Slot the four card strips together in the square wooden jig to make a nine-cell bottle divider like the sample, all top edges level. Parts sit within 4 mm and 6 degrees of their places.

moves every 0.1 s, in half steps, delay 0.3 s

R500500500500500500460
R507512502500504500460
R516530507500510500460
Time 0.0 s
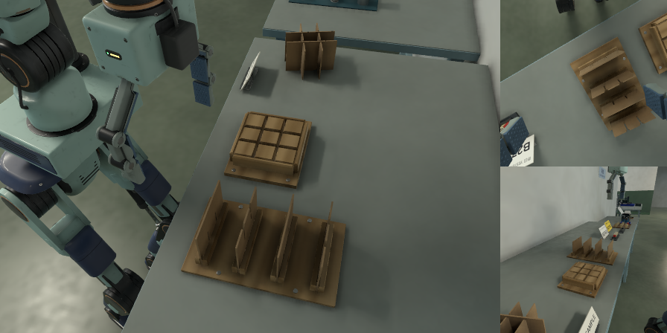C549 R476592340500600500547500588138e415523404

R526548509500528500460
R532558512500548500460
R535564513500562500460
R535566513500568500460
R535562513500568500460
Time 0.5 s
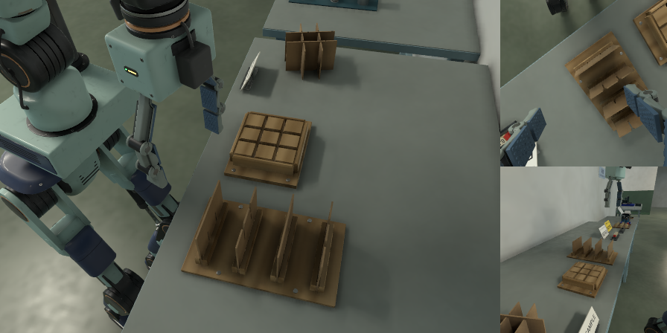C549 R480600341500600500561500580095e417524403

R532562512500568500463
R532564512499568498500
R532564512499568498500
R529566512500564500500
R529568512502558499500
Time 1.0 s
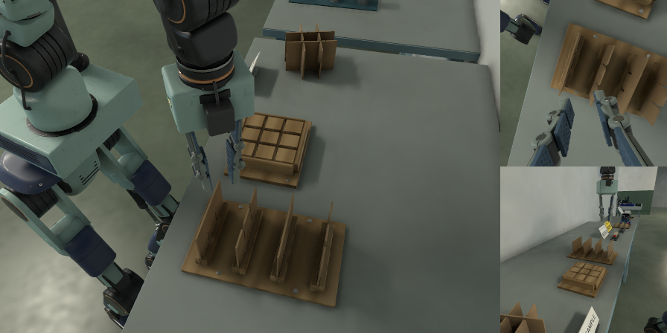C549 R489618345499600500596501528023e426526402

R523560509499544498500
R515548505499524498500
R507530502
R503512500500502500500
hold
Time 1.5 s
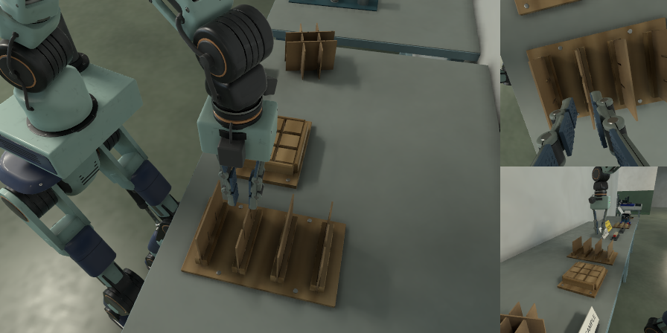C549 R497635348499600500597501477022e436530402

hold
R500504500
R499520498500500497500
R499538498
R499552498
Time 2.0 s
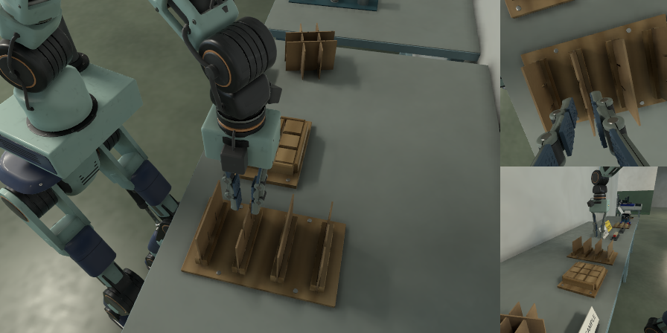C549 R497638348500600500597500475022e438532401

R500556500
R500542500
R500520500
hold
R500502500
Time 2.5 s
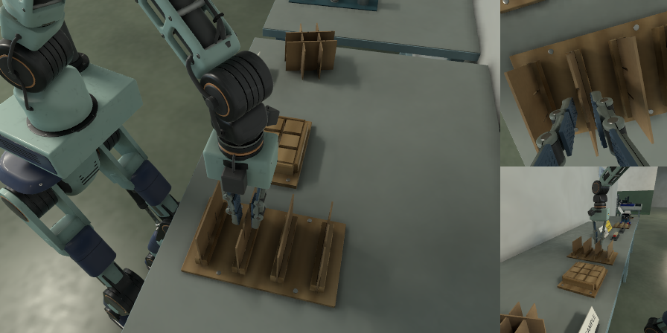C549 R497650348500600500597500475022e442534399

hold
R500500500500500500478
hold
hold
hold
hold
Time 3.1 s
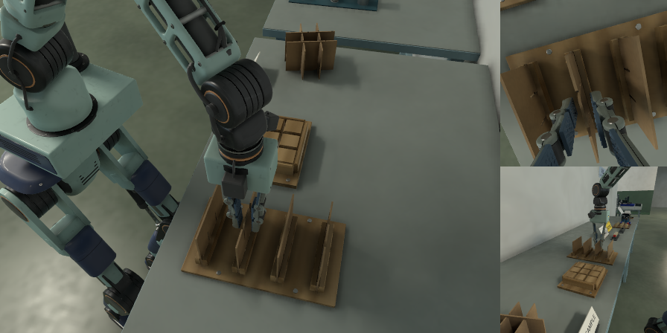C549 R497651348501600500597499475019e443535399

hold
hold
hold
R500478500
R500456500
R500446503
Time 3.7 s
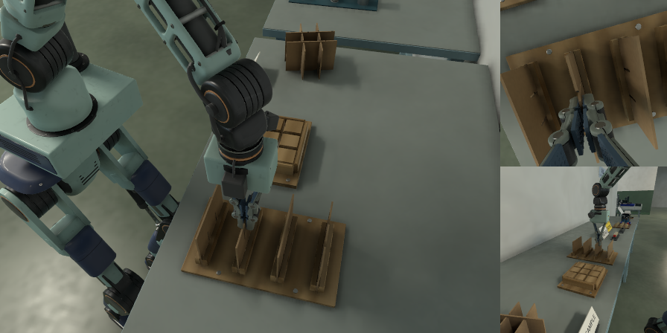C549 R497651348501600500597499475002e443535399

R502452511
R504458541
R506462574
R508464601
R510468616500500503500
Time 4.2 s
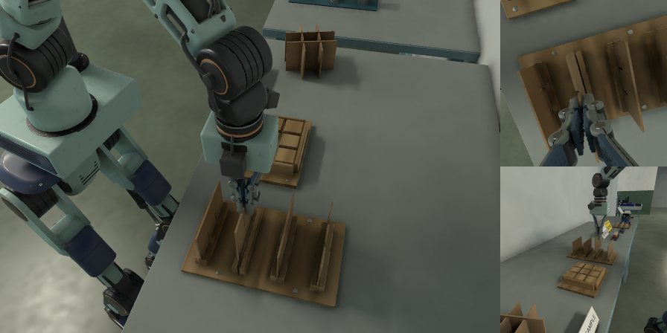C549 R497640350501600500597499475002e438532401

R512476621
R512482624
R512492624
R511502623
R511520611
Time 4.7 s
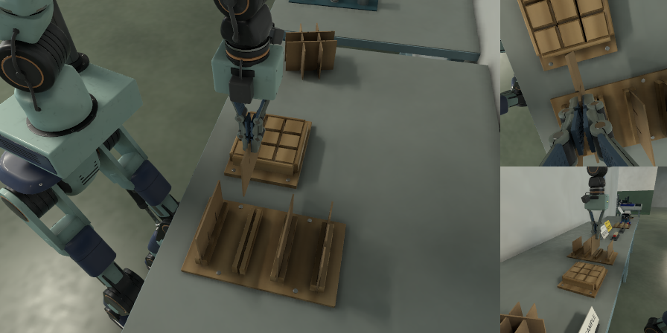C549 R500632379500600499597500475002e428526411

R510536594
R505542559
R502538527
R501524507
R500508500
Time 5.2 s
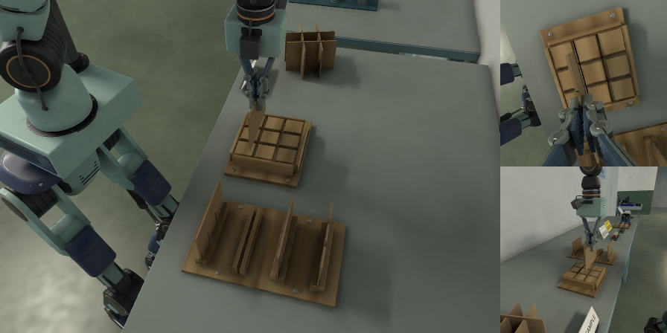C549 R503636409500600499597500475002e426525418

hold
hold
hold
R504504499
R509508498502500499500
R506512498
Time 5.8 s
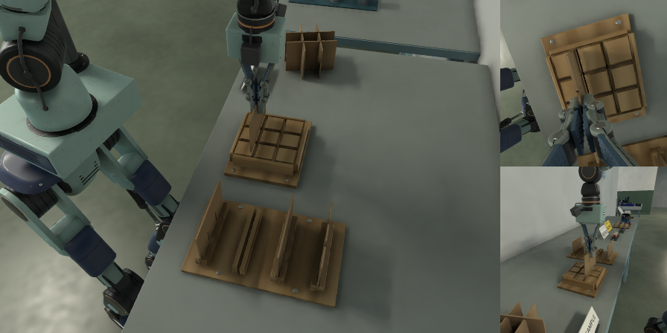C549 R503640410500600500597500475002e428526419

R502512499
R500516500
R500522500
R500528500
R500530500
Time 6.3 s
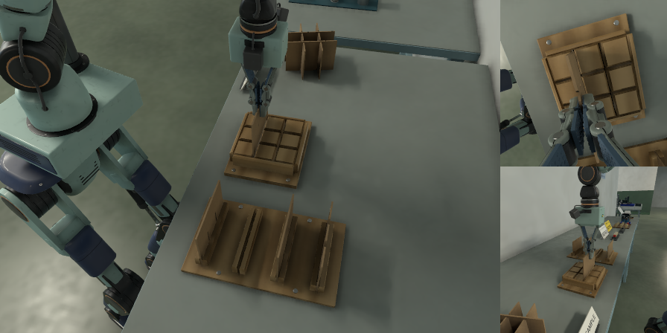C549 R504642410501600501597500475002e430527419

R500526500
R500518500
R500508500
hold
hold
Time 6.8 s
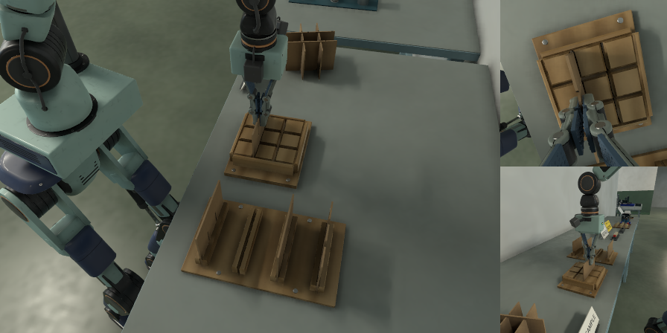C549 R504650410501600501597500475002e433528419

R500502500500500500516
hold
hold
hold
hold
hold
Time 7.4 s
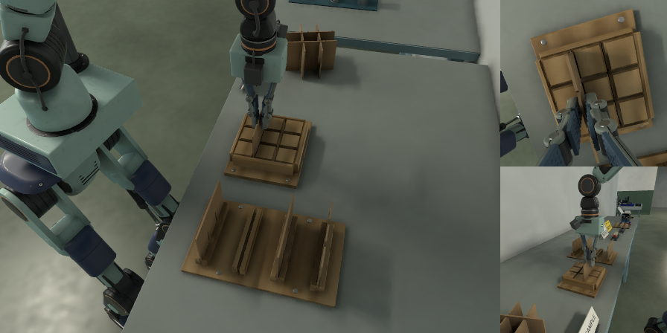C549 R504651410501600500597499475015e434528419

R500484500
R500456500
R500434500
R500422497
R510428475
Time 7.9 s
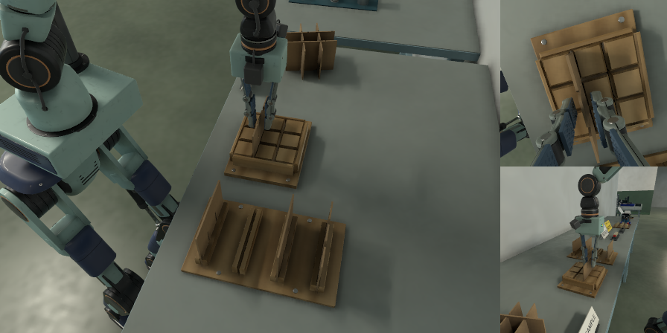C549 R505650410501600500597499475022e433528419

R523446438
R537468402
R546486382
R548498372e570530474
R550506368498500501500e576538466
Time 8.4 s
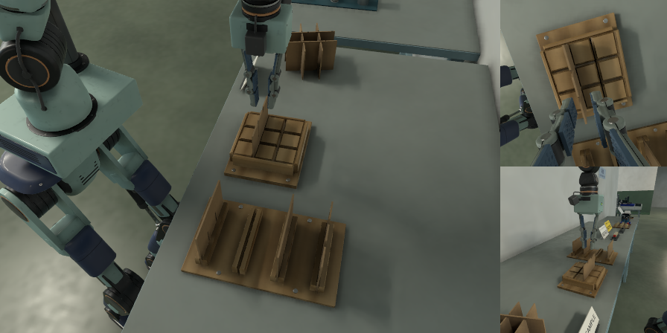C549 R507631404501600500597499475022e427526417

R551512366e576546453
R551518366
R547522373
R545528380
R539532401
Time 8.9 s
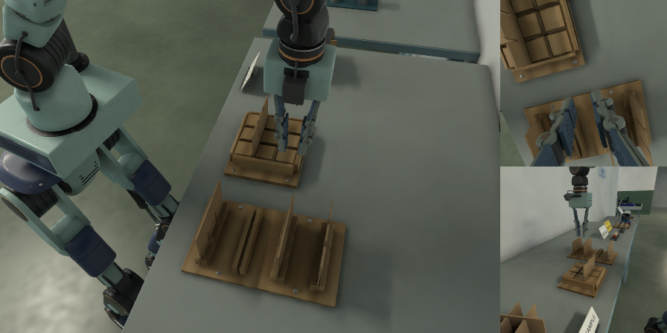C549 R520630369499600500597501475022e446535408

R526534433
R515524466
R506508489
hold
hold
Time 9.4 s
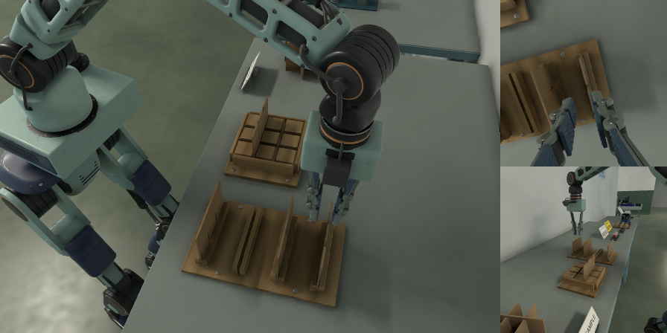C549 R530638340499600501597501475022e461552391

R500500500
R500504500
R502518499502500499500
R502534499
R502546499
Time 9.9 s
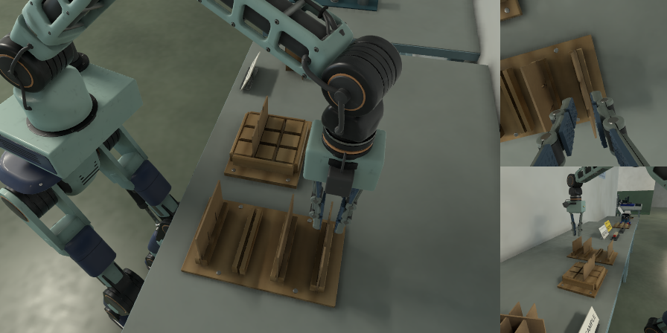C549 R531639339500600500597500475022e462553390

R500550500
R500538500
R500520500
R500506500
hold
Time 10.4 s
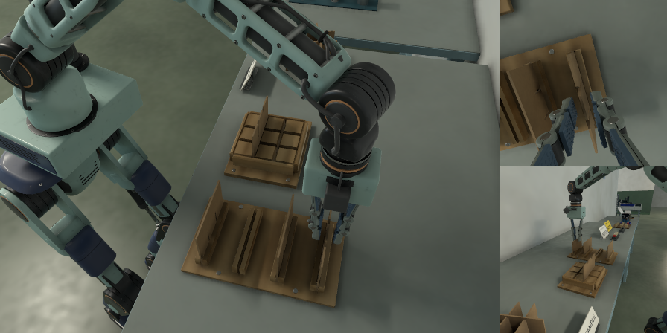C549 R531649339500600500597500475022e464555389

R500500500
R500500500499500498478
hold
R500498500500500500500
R500500500
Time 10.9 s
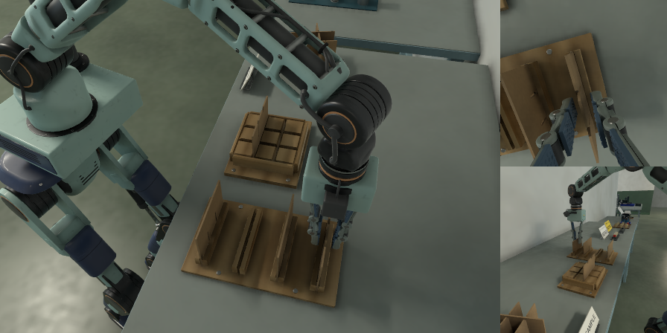C549 R531651339500600500597500475022e464556389

hold
hold
R500474500
R500442500
R498410504
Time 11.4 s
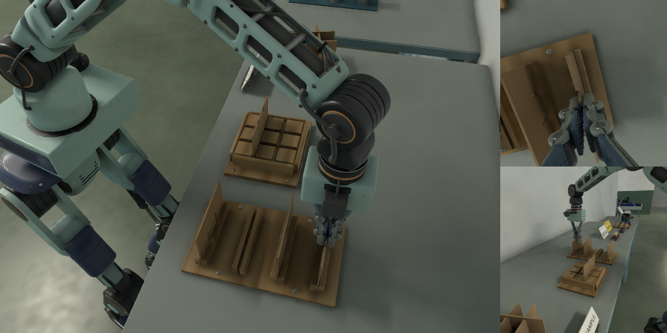C549 R531651339501600500597500475002e464555389

R496398514
R489406546
R481430582
R475458612
R469482627500500503500
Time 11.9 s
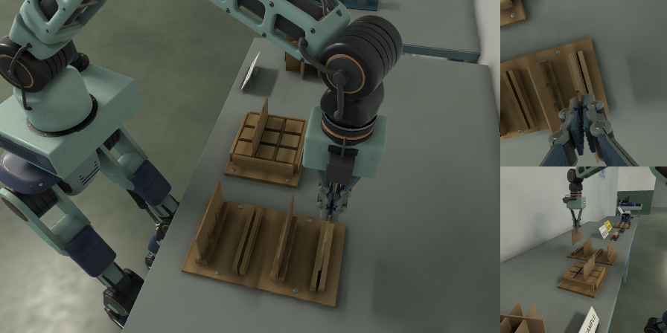C549 R530631341501600500597499475002e460550391

R467502631
R469514632
R469526630
R469536627
R471546617
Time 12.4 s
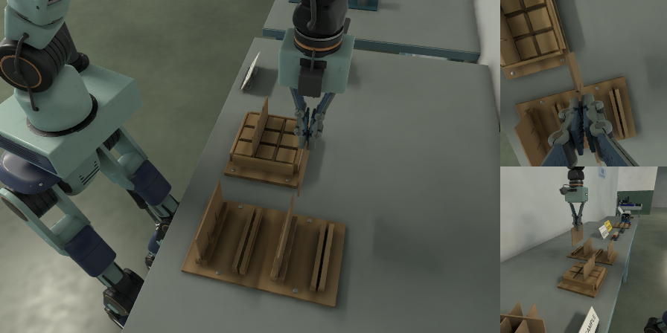C549 R523625373501600499597499475002e446535408

R475552606
R483550572
R491542539
R498524513
R500508503
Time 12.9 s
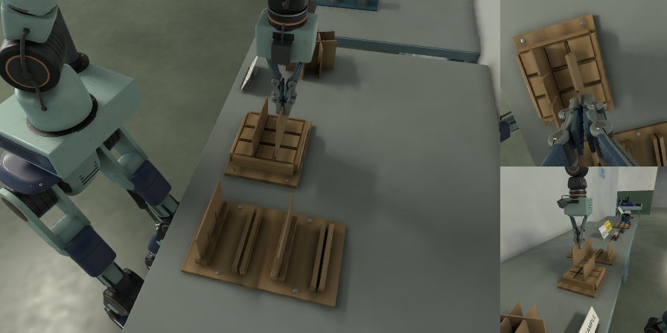C549 R516636405500600500597500475002e437530419

hold
hold
R500506497
R500516497501500502500
R502522499
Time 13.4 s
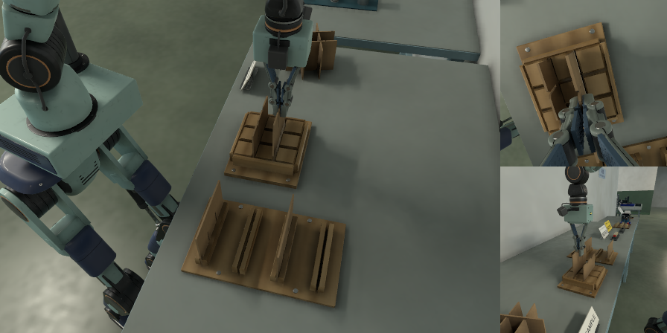C549 R515641408500600500597500475002e438530420

R502522499
R500526500
R500530500
R500528500
R500518500
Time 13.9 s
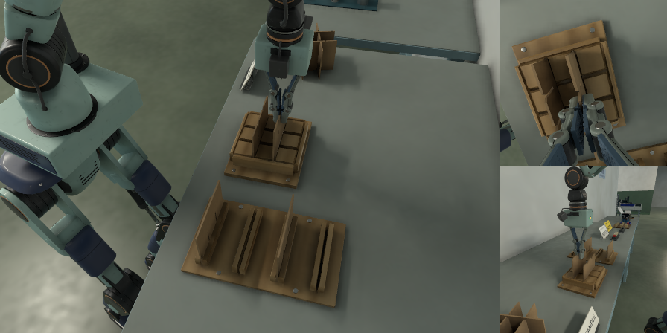C549 R515645407500600501597501475002e440531420

R500510500
hold
hold
R498502501500500500516
hold
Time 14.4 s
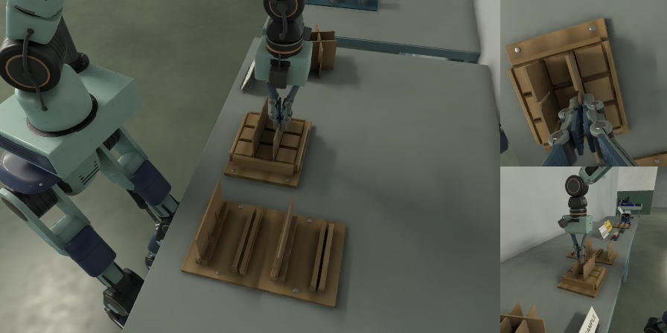C549 R515650407500600501597500475002e443533420

R500500500
hold
R500484500
R500458500
R498436494
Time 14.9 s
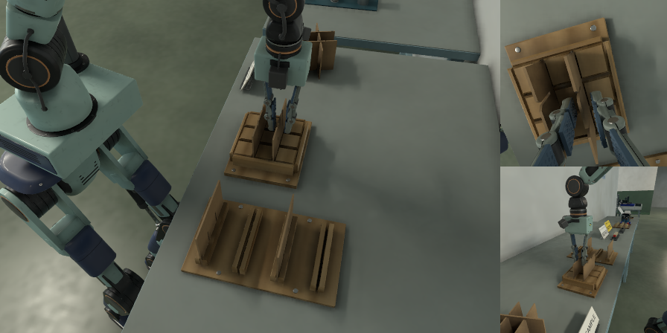C549 R515651407500600501597500475022e443533420

R490424482
R472432455
R451448418
R434470393
R428488382498500501500
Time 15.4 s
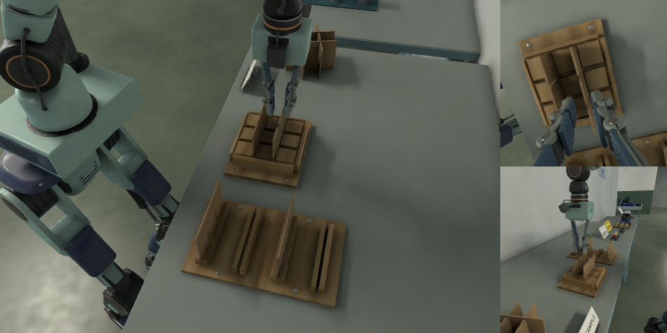C549 R513636405500600501597500476022e436530419

R427502381
R429510384
R431518386
R433526391
R446532412
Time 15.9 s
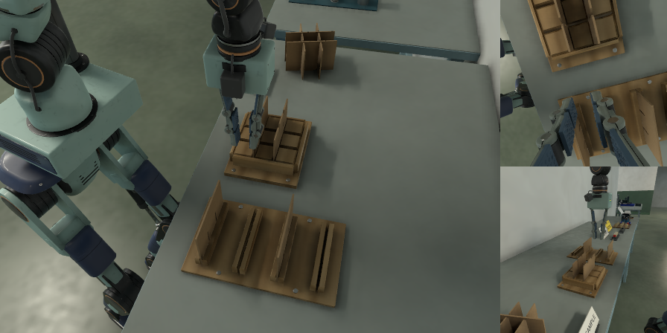C549 R495631375500600501597500475022e424525412

R465532441
R482524470
R494512490
R499502498
hold
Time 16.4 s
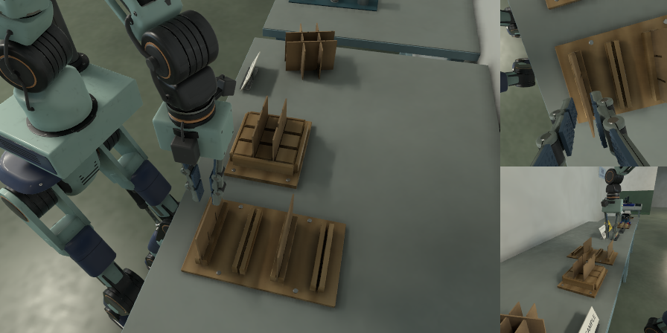C549 R480638352500600501597500475022e425526405

hold
R501518504499500498500
R502536506
R502548506
R501550502
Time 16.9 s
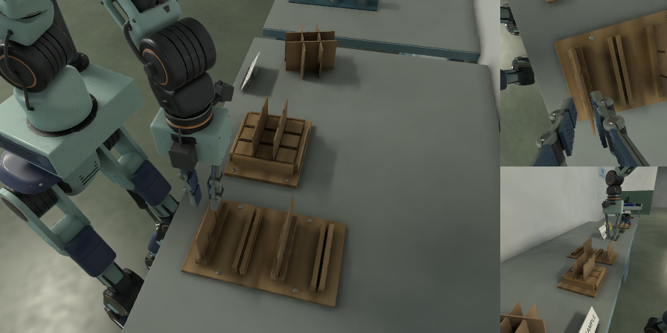C549 R480640351500600500597500475022e425526405

R500538500e524510498
R500520500
R501506502
hold
R499500498500500500478
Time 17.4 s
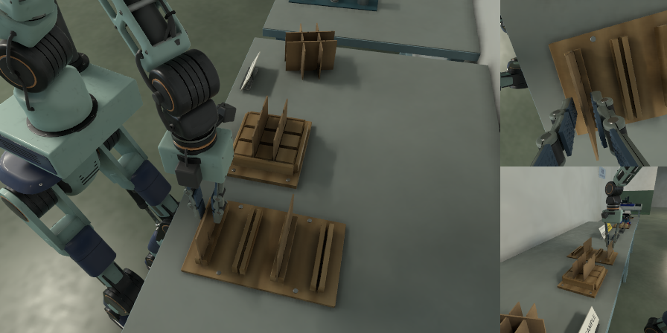C549 R480651352500600500597500475022e431528403

hold
R500500500
hold
hold
hold
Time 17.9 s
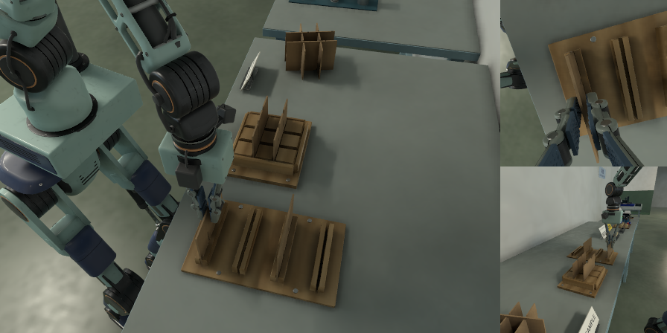C549 R480651352500600500597500475005e432528403

R500474500
R500446500
R500424500
R502420506500498500500
R515428529500486500500
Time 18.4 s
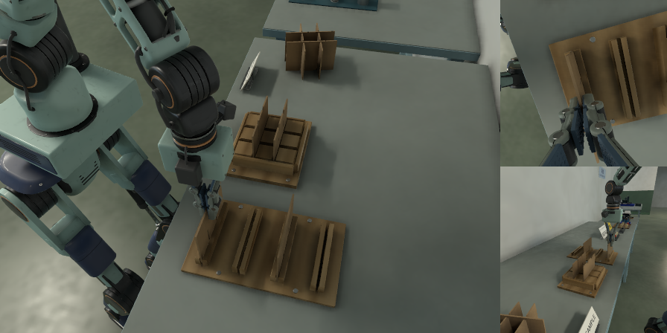C549 R480648352500600500597500475002e431528404

R526444554501472502500
R533460569501454502500
R536470572501442502500
R535478575500436500500
R537482577502434499500
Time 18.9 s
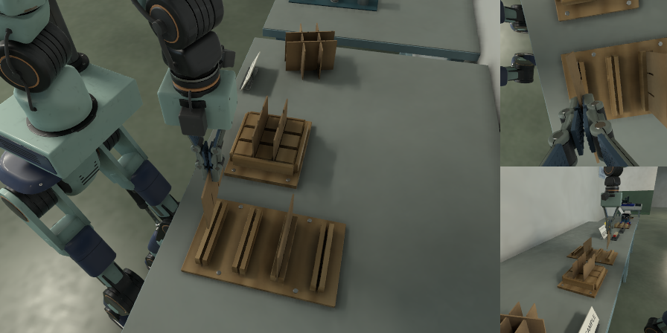C549 R484629360500600499600500490002e420524408

R535484575501434502500
R537486574501434502500
R538490575502434499500
R538492578502436499500
R537494577502436499500
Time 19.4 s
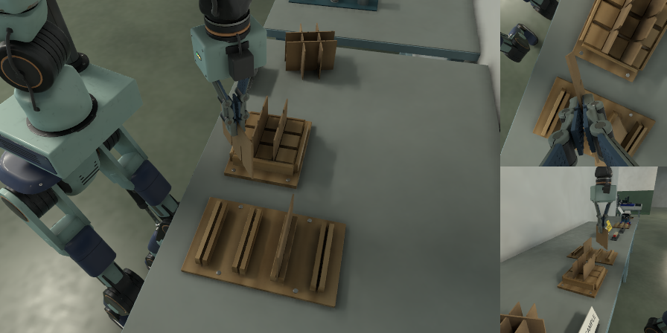C549 R494623381500600499587501550002e418523412

R538498578500438500500
R539502580500444500500
R538506581503452500500
R531512563503470500500
R521518540502488499500
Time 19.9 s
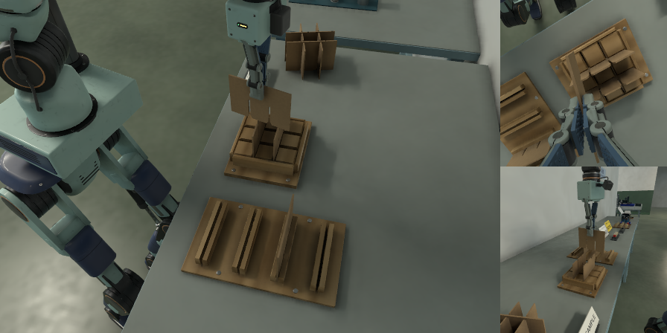C549 R505622402500600499543501590002e422524414

R510514521
hold
hold
hold
R500508497
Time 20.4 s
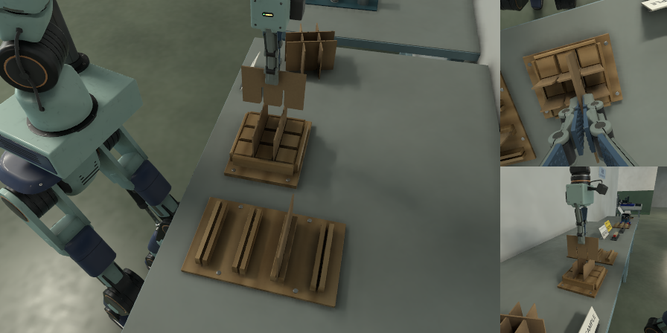C549 R511625414500600500525500597002e428526417

R502520496
R500532497
R499538498
R500544500
R500550500
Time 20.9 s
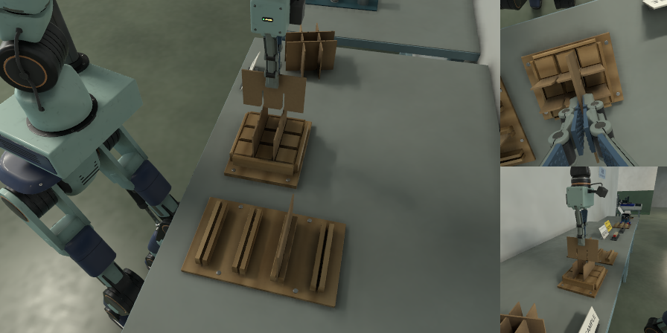C549 R511628414500600500525500597002e429526417

R500556500
R500556500
R502554499
R502550499
R500544500
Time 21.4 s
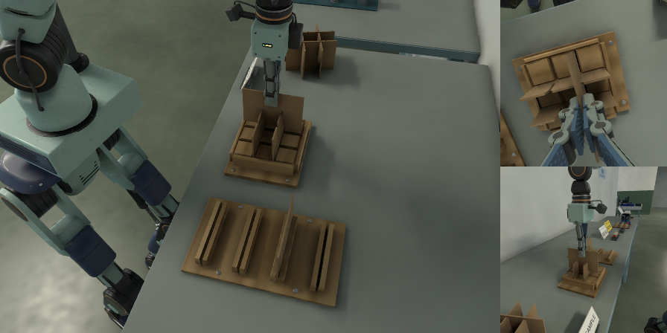C549 R511640414500600500525500597002e433528417

R500534500
R500520500
Re504502507
hold
hold
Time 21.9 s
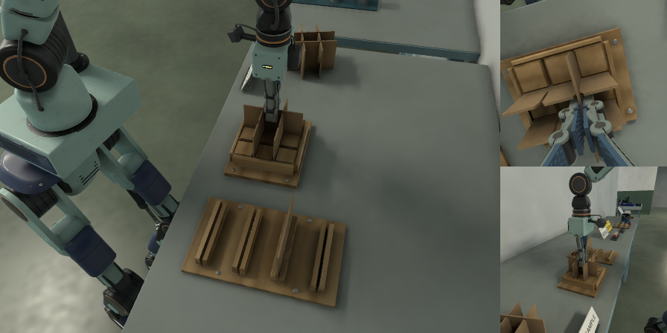C549 R511650414500600500525500597002e438531417

R499506498500500500516
hold
hold
hold
R500494500
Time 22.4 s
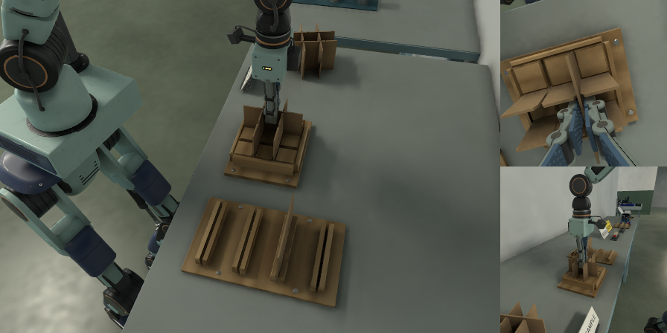C549 R511651414500600500525500597010e439531418

R501472502
R502446499
R500426497
R499422493500502500500
R501438467498512501500
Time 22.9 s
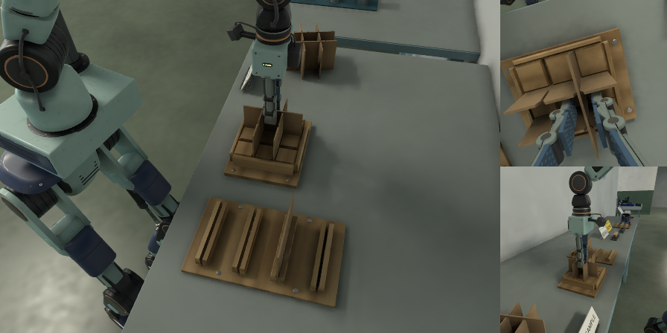C549 R511647414500600500525500597022e438530418

R503456439498526501500
R505476420501544502500
R505488414501558502500
R505496411500564500500
R504502412500566500500
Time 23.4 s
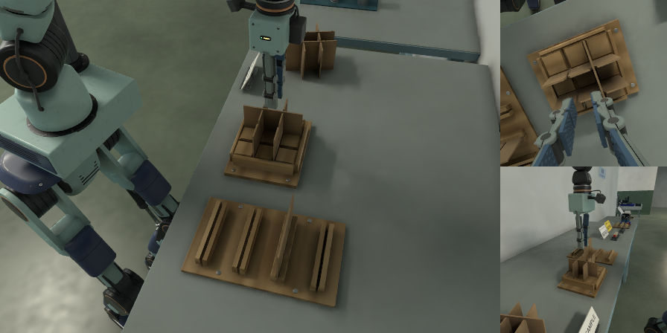C549 R511631405500600500538500592022e431527416

R504504412498566501500
R505506414498566501500
R505508414500566500500
R505510414499566498500
R504512412497566500500
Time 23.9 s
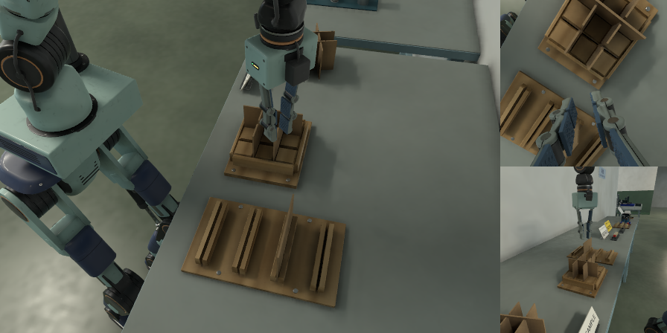C549 R512630380500600500585500553022e435529411

R505516414498564501500
R504522412500556500500
R504526412499548498500
R502528432499530498500
R502526456499512498500
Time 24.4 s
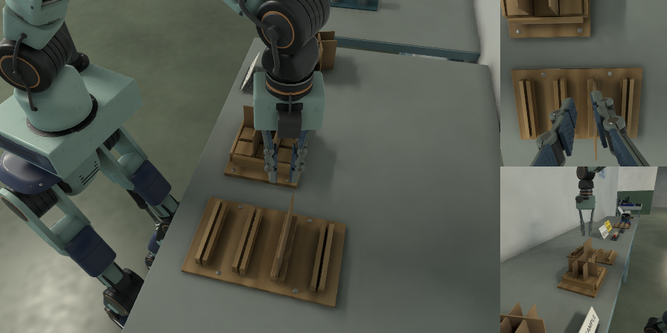C549 R513633357499600500600501494022e445535405

R500516479
R500506494500500500500
hold
hold
R501516502
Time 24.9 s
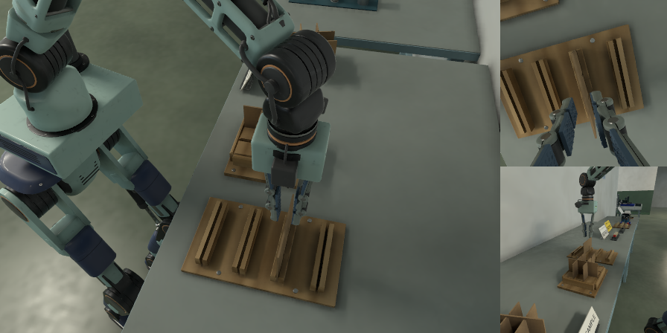C549 R514639343500600500597500475022e452541398

R502534499497500500500
R502548499
R500550500
R500538500e514512501
R500520500e508506503
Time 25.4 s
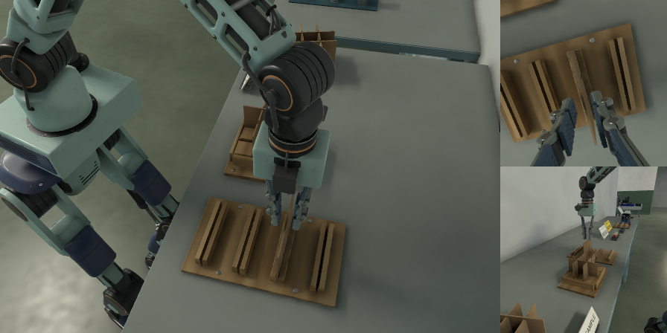C549 R514644343500600499597500475022e453542398

Re504502502
R500502500
hold
R500500500500500500478
hold
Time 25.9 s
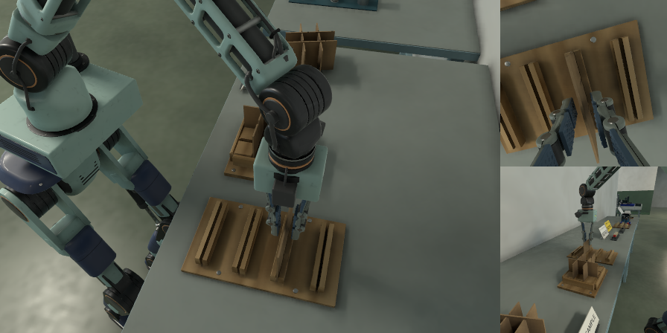C549 R514651343500600499597500475022e456544398

hold
hold
hold
hold
R500476500
R500448500
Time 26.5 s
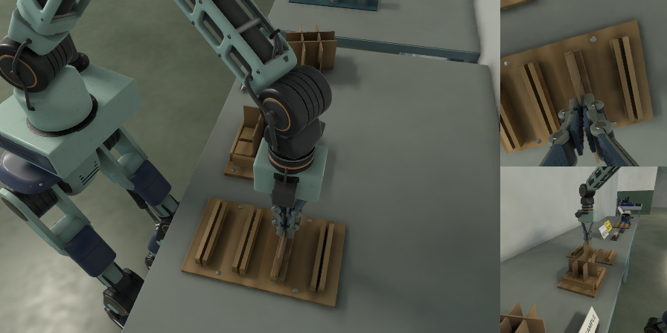C549 R514651343500600499597500475002e456544398

R500426500
R500420506500498500500
R497428524500486500500
R495442546501472502500
R492458562501456502500
